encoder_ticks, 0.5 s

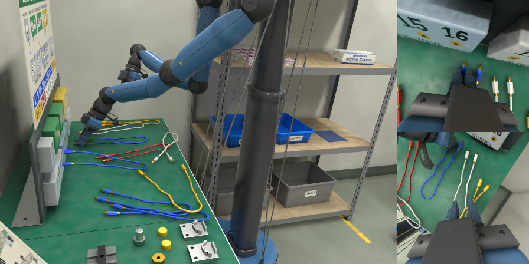R joints 35 -2 118 28 -107 -67, 422 -334 145, 34 30 -89, 67 -74 0, 24. L joints -42 41 30 -27 -51 58, 606 -145 18, 51 2 -86, 5 -100 0, 11. Torso joints 737. Base. Camera 528 1146 613, -29 -87 -39, -96 28 7
2447,2022,3395,2364,827,1290,24,1575,2510,2392,1742,1465,2709,11,737,0,0,2048

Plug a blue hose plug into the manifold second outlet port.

2446,2021,3396,2364,827,1290,24,1580,2410,2661,1788,1313,2619,0,737,0,0,2048
